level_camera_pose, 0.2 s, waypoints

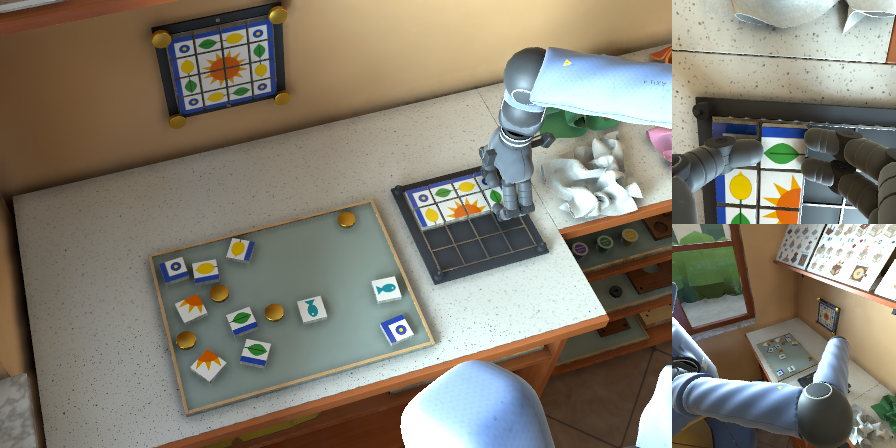R 331 1339 1036, 0 100 3, 31 3 -95, 35, tips 0 -30 159, 15 28 161, -15 28 161. Base. Camera 1358, 1 81 59, 100 -1 0
R583835509500600503531503405035t500500500i500500500m500500500 B500500500

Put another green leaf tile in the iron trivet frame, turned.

R583835509500600502531502405022t500507497i500495497m500495497
